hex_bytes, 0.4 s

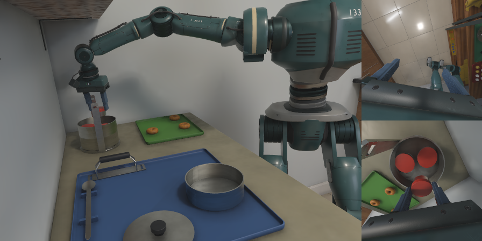R -336 241 991, 2 98 21, -99 -1 15, 51. L 753 147 494, 0 100 0, -98 0 20, 110. Base. Camera 388, -2 30 95, 100 7 0

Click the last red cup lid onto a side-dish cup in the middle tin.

8317F9894808800801A4F800800800800800800000800800800
